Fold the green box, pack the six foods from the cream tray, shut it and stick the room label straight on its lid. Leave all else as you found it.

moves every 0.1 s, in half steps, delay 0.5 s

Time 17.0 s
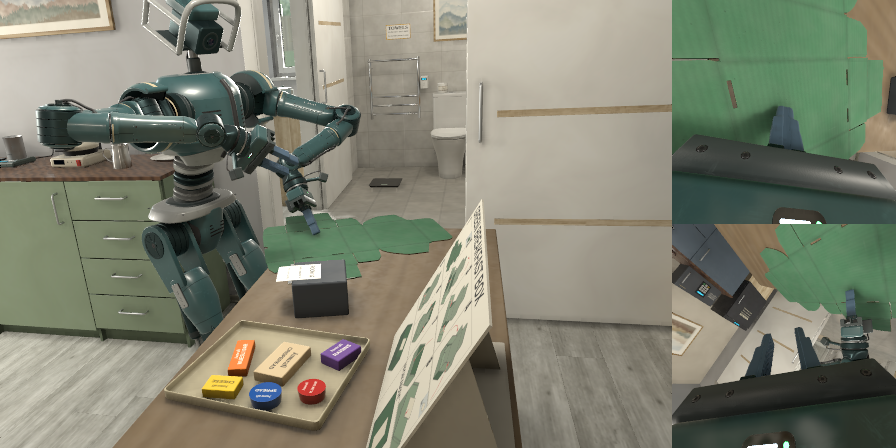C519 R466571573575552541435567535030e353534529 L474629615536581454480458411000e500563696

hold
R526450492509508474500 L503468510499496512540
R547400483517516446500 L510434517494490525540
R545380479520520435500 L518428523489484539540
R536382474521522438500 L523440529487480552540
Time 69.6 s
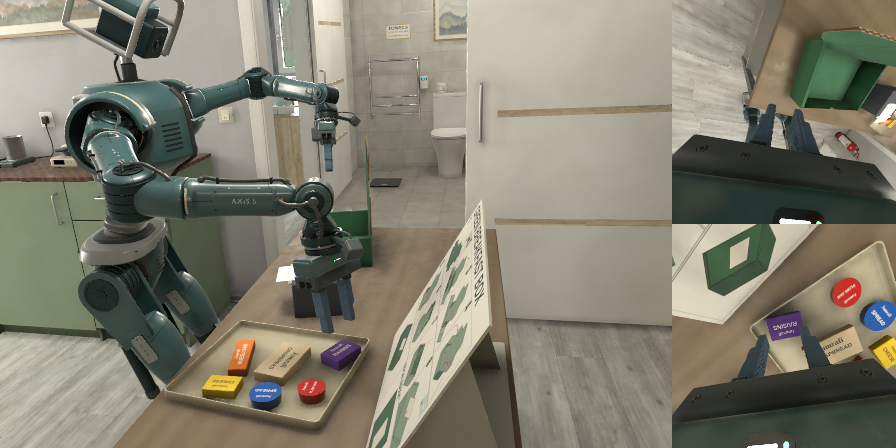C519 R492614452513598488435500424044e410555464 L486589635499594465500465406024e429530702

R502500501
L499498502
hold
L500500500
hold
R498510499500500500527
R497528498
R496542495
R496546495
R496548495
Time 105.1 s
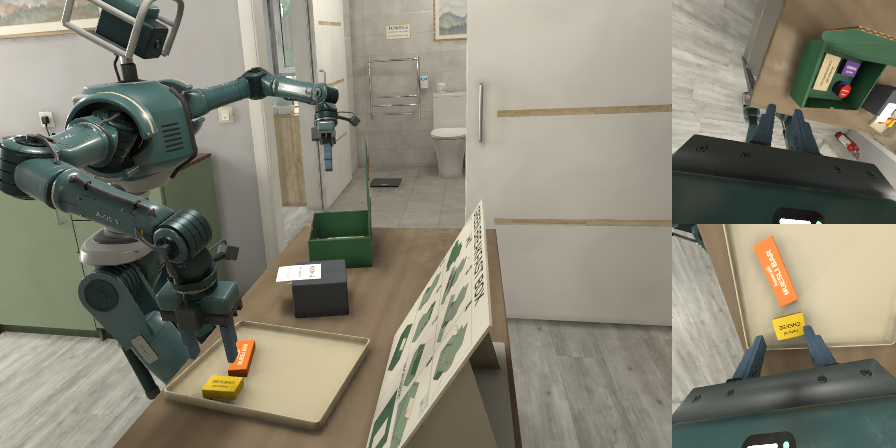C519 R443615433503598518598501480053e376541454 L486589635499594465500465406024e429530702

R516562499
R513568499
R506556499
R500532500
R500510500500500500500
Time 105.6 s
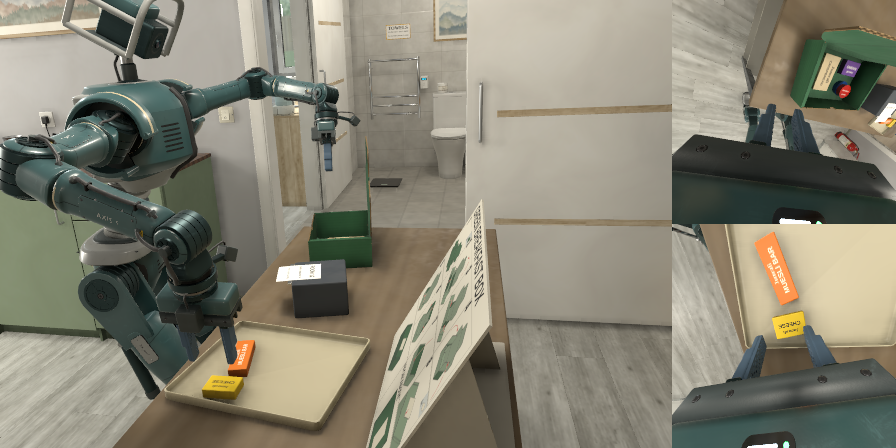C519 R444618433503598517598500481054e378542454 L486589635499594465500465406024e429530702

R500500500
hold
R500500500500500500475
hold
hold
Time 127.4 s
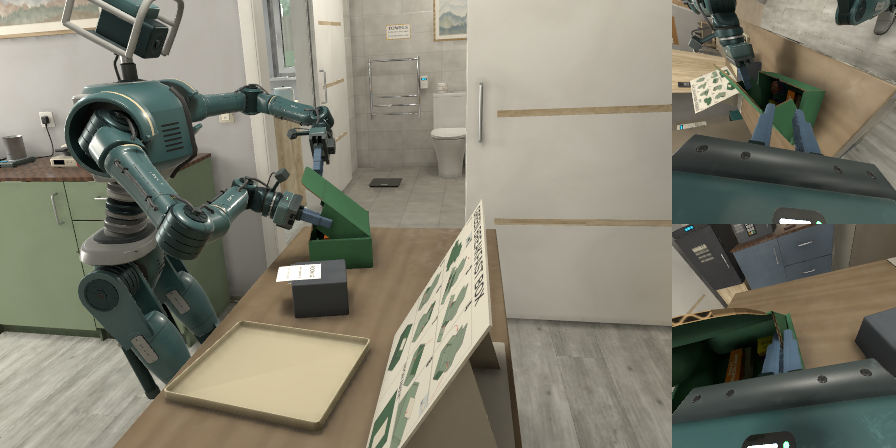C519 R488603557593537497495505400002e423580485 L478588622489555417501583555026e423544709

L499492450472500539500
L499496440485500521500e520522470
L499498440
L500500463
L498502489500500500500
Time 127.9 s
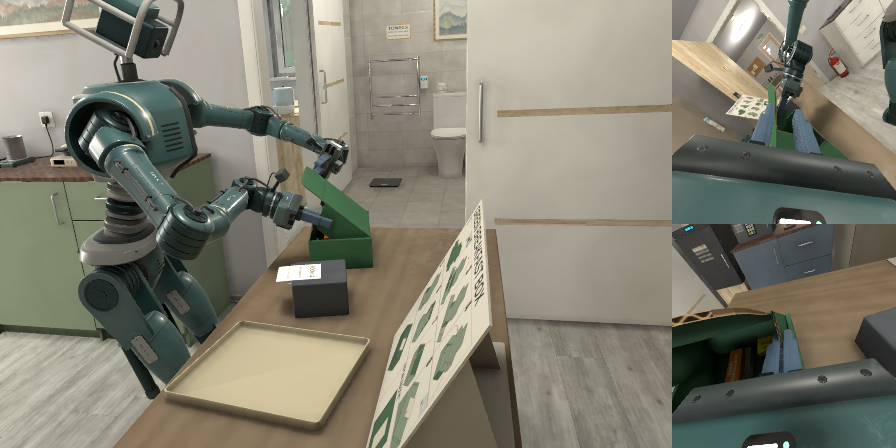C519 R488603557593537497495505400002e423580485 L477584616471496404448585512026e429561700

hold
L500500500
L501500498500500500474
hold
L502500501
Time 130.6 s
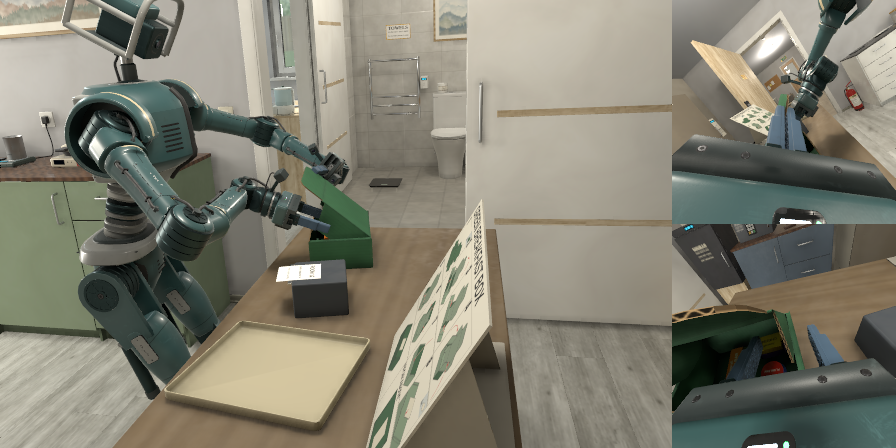C519 R486602557593537497495505400064e423581485 L477582602474477406433574501002e433567693

R517480460483468527500 L490520500500500463500
R516476485478460536500 L487524501499500454500
R516472502476456539500 L487528501501500448500
R513468517473450540500 L489528502500500443500
R508468533468444536500 L492530501498500434500
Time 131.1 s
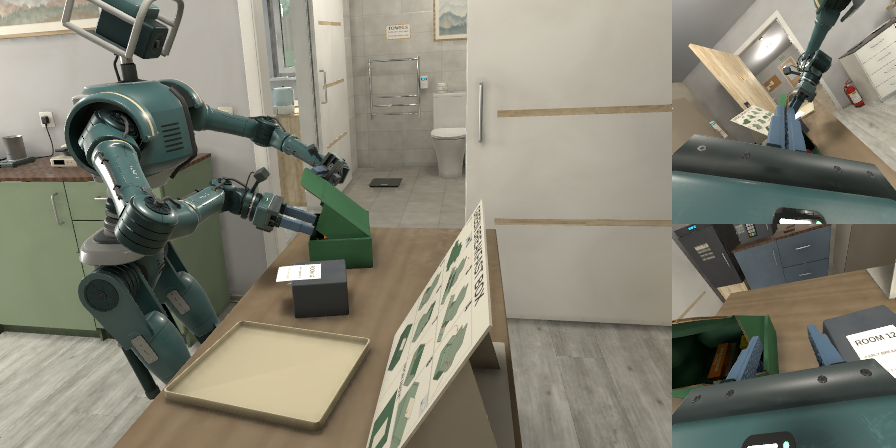C519 R479598539592540503503500400064e408567466 L476583602472480406440580501002e433567693

R500466574464434528500 L494534501498498424500
R491468610463424520500e602466560 L497536500499498417500e495494511
R488474625462424514500e609462578 L502536501498500414500
R486484624466430510500 L507532500499500417500
R485502625474440505500 L510526500500500426500
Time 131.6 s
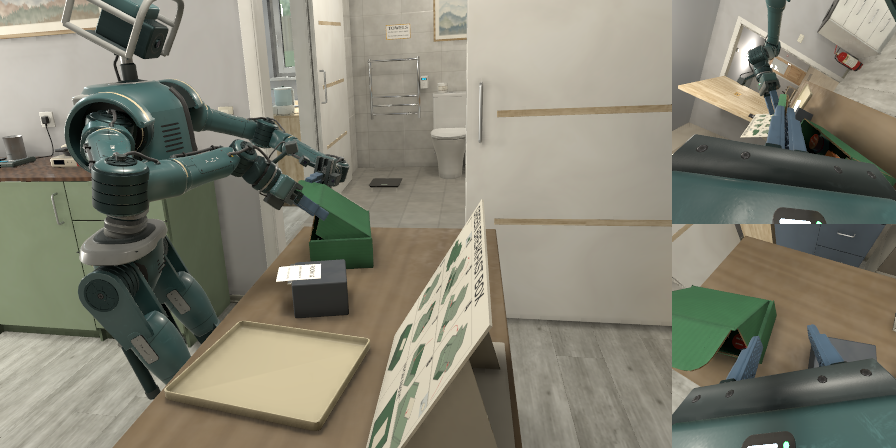C519 R483590540570568522543485411064e407552462 L472590603465494406481598501002e433568693

R485520625480450500500 L513518499500500433500
R487530619484456498500 L514516501499500437500
R492532606487462498500 L514514501499500444500
R501538570493478500500e530508571 L510508500499500464500
R510546537 L504504501499500484500
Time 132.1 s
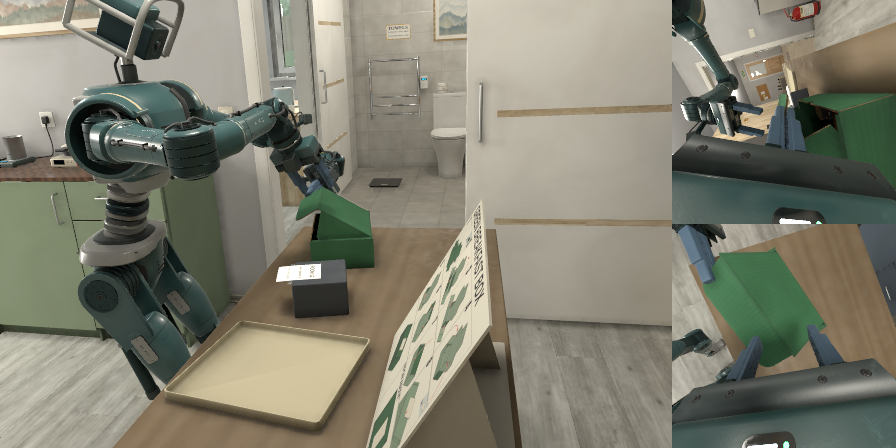C519 R481584570539587531589472465064e433543480 L473599603471519406554584500002e430568696

R514550518501500498500 L503500500500500493500
R515548513 L502500501499500494500
R508528509500500500500 L500500500
R503510502
hold
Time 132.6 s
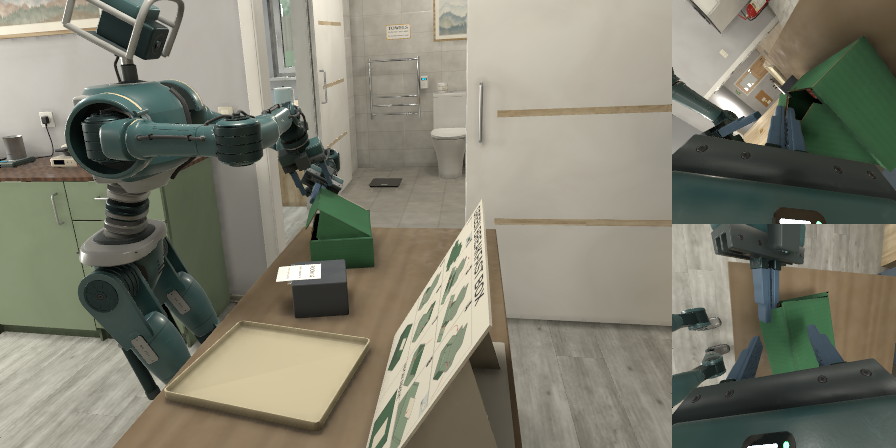C519 R479593597529591530595470499064e448543506 L476603603482530406586551500002e428569698

hold
L500496500500500500510
L498492499500500500507
L497494500500500503500
L496498505
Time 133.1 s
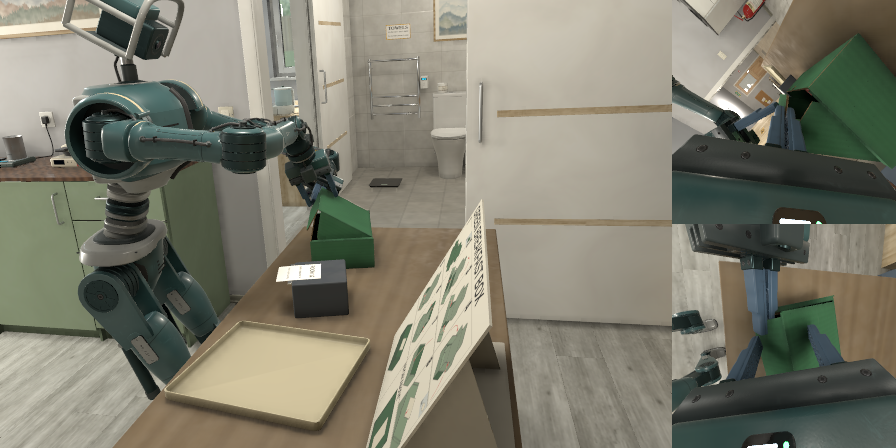C519 R482600600530590531595469499064e449548510 L476603603483530406587549500002e427569698

L498500513
L499502542
L506502559500500497500
L542512531499500484500
L572520486499502474500
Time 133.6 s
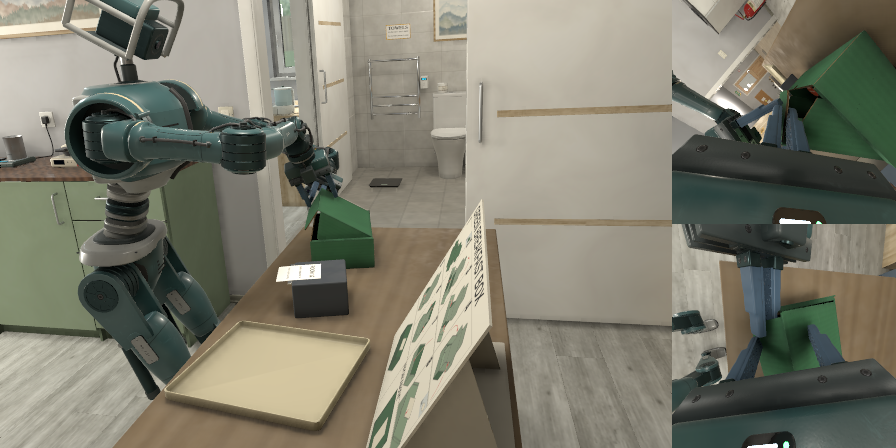C519 R482601600529590531595469499065e449548510 L476602603483530406586550500008e427569699

L555518476500502480500
L519512487
L502508494
L500508497
hold
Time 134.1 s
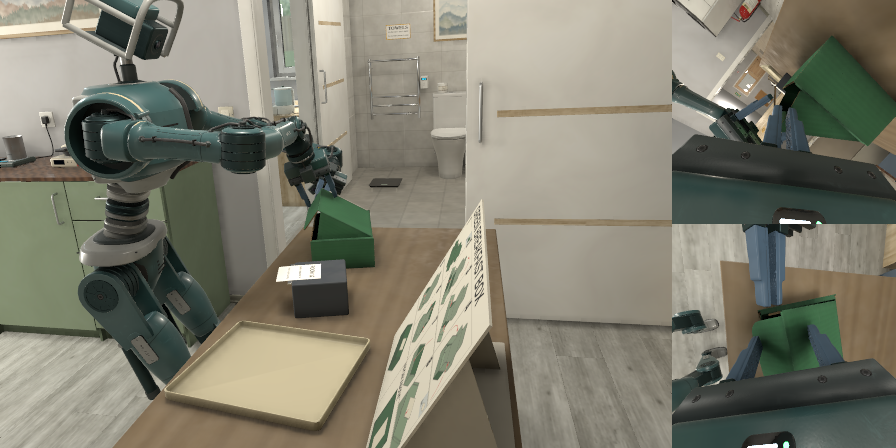C519 R481601600529591531595469499064e449548510 L484604609486531406591541499008e428570697

hold
hold
hold
L498504499
hold
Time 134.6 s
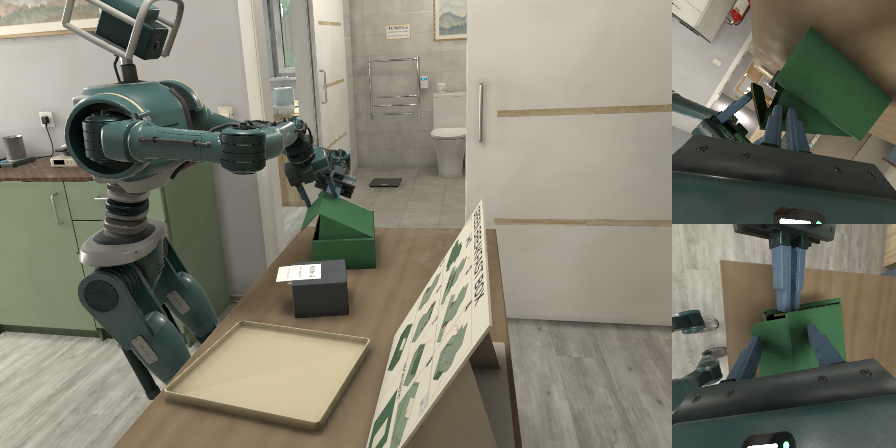C519 R481601599529591531595470499064e449548510 L486606608487531406593538499008e430571695

L501506498
hold
hold
L498500499
hold
hold
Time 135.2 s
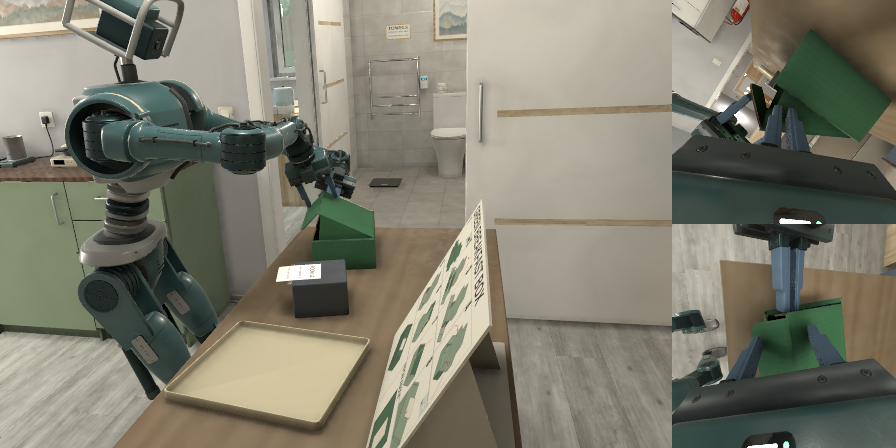C519 R481601599529591531595470499064e449548509 L486607608487531406593538499008e430572694

hold
L501504498
L501506498
L500506500
L500506500
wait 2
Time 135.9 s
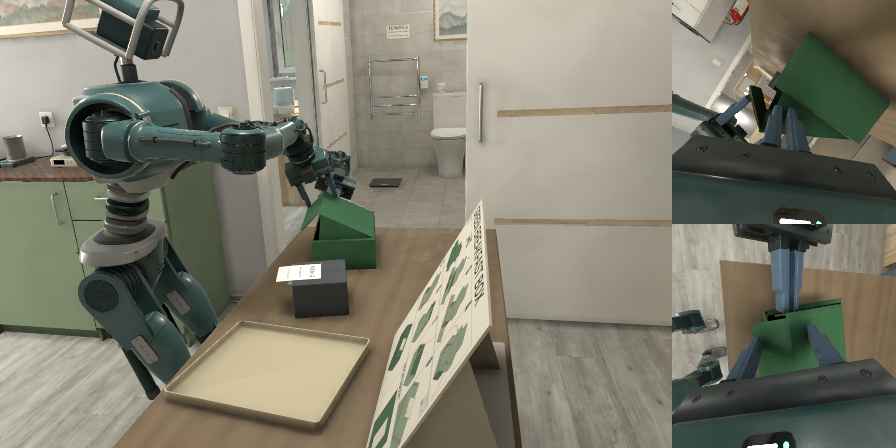C519 R482601599529591531595470499064e449548509 L486607608487531406593538499008e430572694

hold
L501504498
L501510498
L500510500
L500506500
hold
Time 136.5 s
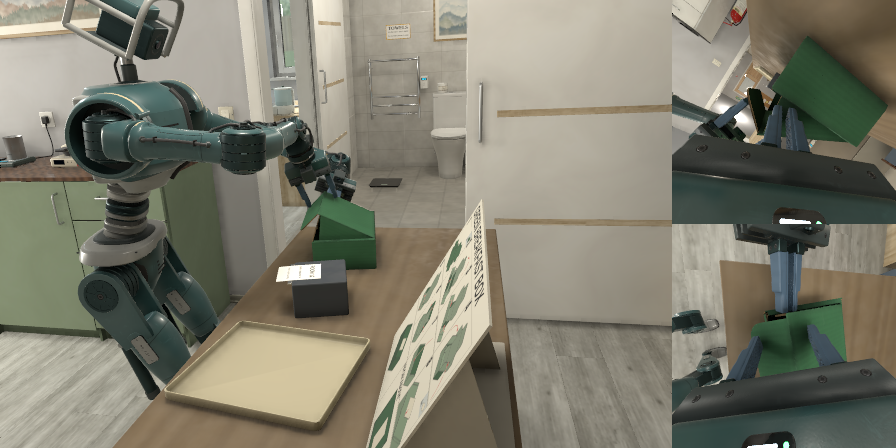C519 R482601599529591531595470499064e449548509 L486609608487531406593538499008e430572694

hold
R517500497500502493500 L500506500
R532498496499504484500 L500508500
R540500497499504477500 L500510500
R536504499499504474500
R523504499499502482500
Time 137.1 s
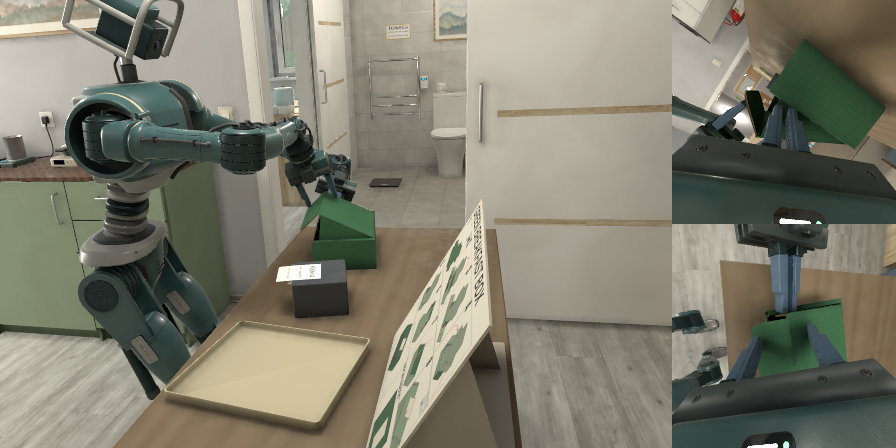C519 R481601599529591531595470499064e449548509 L487610608487531406593537499008e430573693

hold
L498510499
L498512499
R504502501502500501500
R506510499501500513500
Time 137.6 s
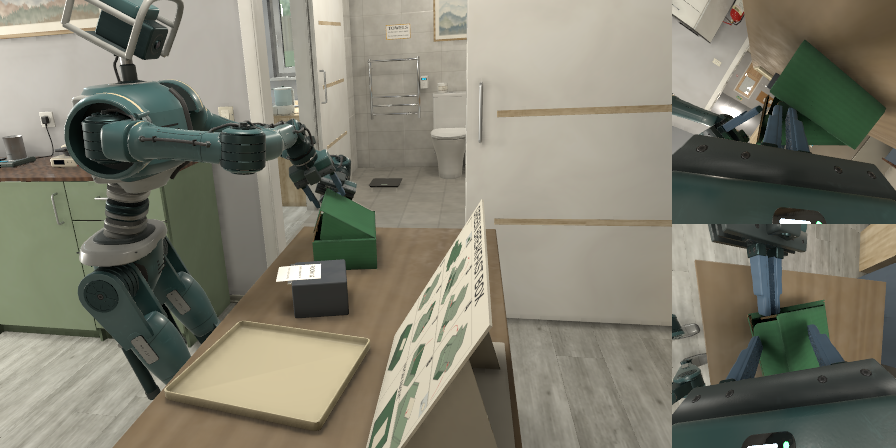C519 R488601599543586529590456497064e449549510 L487610608487531406593537499007e430573693

R506520499502500524500
R504526501503500527500
R502526501501500523500
R497522500501500513500e501506508
R493524500500500507500e501504506
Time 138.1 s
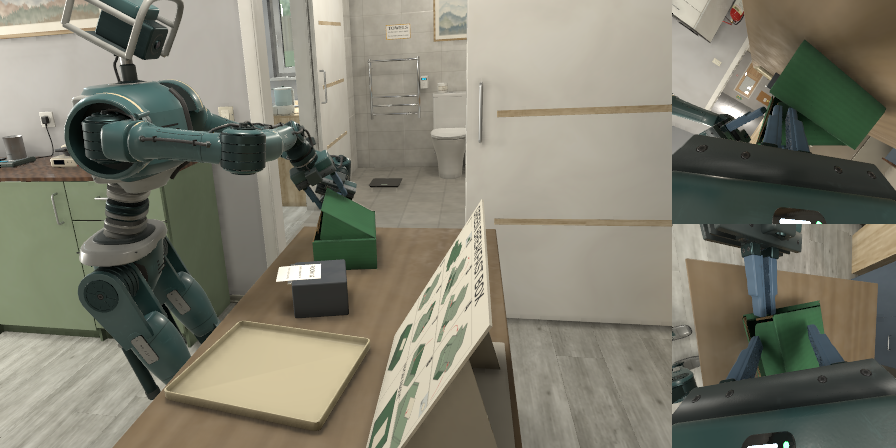C519 R489601599543585529590456497064e449549510 L487610608487530406593537499007e430573693

hold
R498512499
hold
R500508500 L499512502
hold
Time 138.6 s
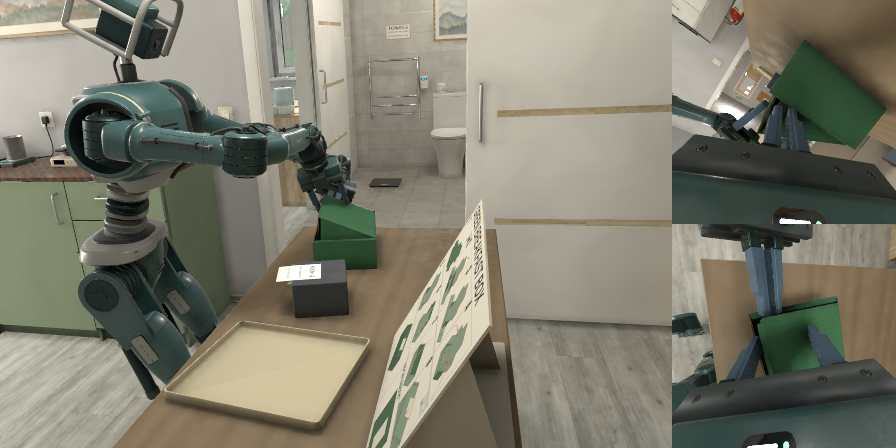C519 R488606599527592530596473496065e450551512 L487610608487531406593537499007e430573693

R500508500500500503525 L499510502
R493510500500500507500 L499502502503504502500
R487512501500500510500 L499492504503506502500
R487512501500500510500 L499482524502504501500
R487514501500500510500 L503478547
R490524500500500510500 L503482550
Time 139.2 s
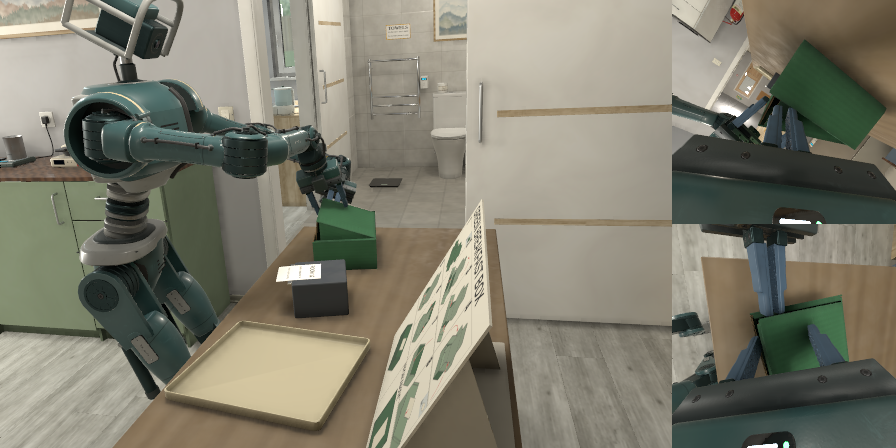C519 R488607599527592530596473496065e450551512 L487610608487530406593537499007e430573693

R493532500500500507500 L503490537
R494532501 L501496518
R497526500
R497516500500500503500
hold
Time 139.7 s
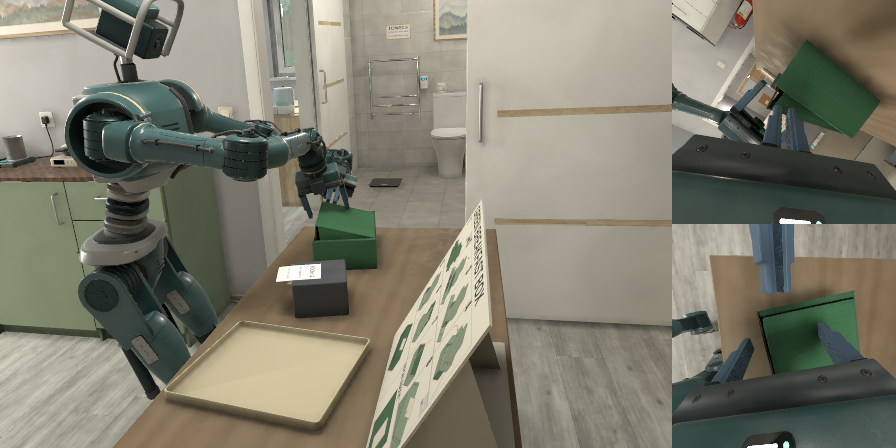C519 R485609599520593530598480496090e450552512 L487606615484531406593538497008e429571695

hold
hold
L500500500
R499490492497502498460 L502482501504504495492
R497460478494504488460 L505452506511508488500
R494448451488508472460 L506444499523518472500
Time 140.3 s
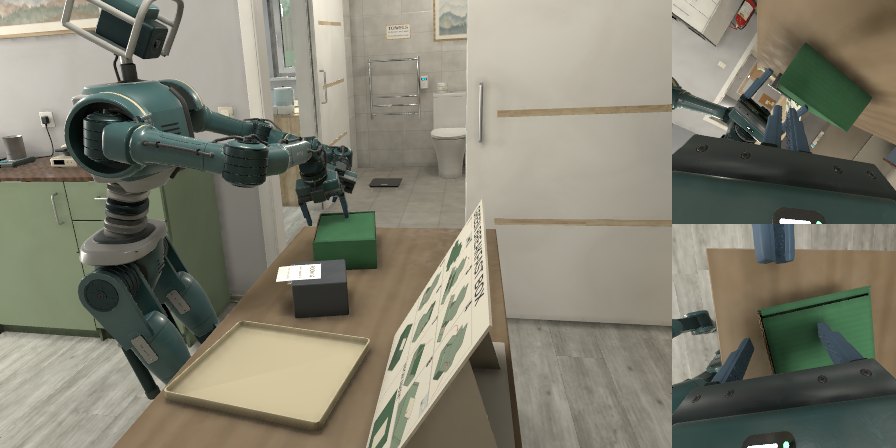C519 R485614599519593531598481496090e449555512 L487605618484531406593538497008e428570697

R490468416480514453460 L503464482538530456500
R488488395475520439460 L506484472547536445500
R488490392473520435467 L510488470548538441500e539436474
R485486392475520437500 L511486471548540441500
R482486393476518435500 L513486472549540444500
R477488396481510444500e475510457 L514488468542542449500
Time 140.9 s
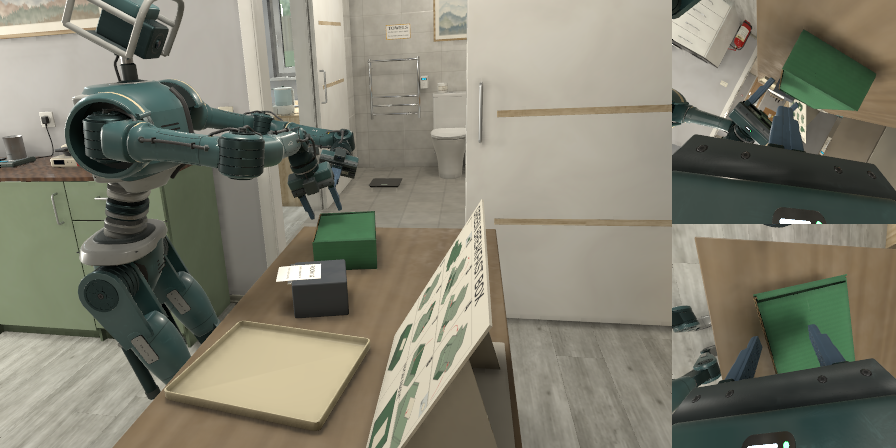C519 R483607588541589520591460492057e447549504 L488596617480551416597519489000e432561697

R471492404491498461500e456498431 L513488462535548459500
R477496409499488477500e428490405 L509488457531554468500
R494500416503482485500e397498390 L510490453529558474500
R500500416505480489500e360506383 L508492452527558477500
R492500410504478491500 L509490454524556481500
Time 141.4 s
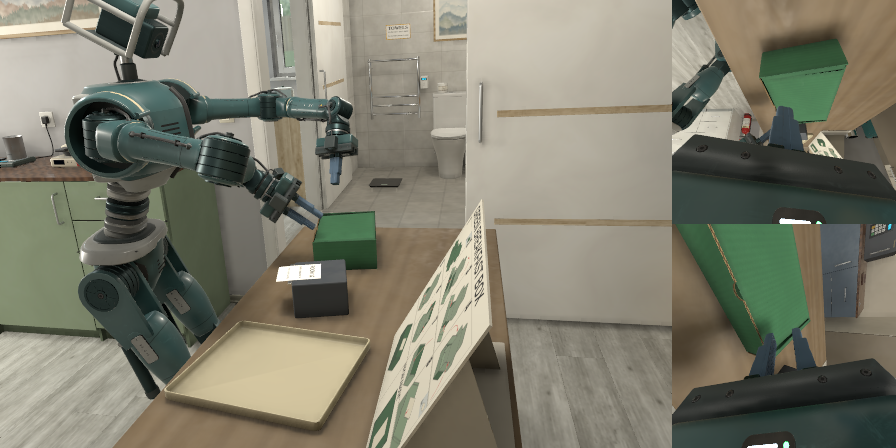C519 R479604561583556495556417493024e443550494 L490593609492587451588483456000e440547690

R475496405505478489500 L510490455524554481500
R450496406507478488500 L513488452525556479500
R430498416505478489500 L510490455524554481500
R430502436504478491500 L508492466519540484500
R438508452504480491500e398470504 L507494478511528488500e499492477
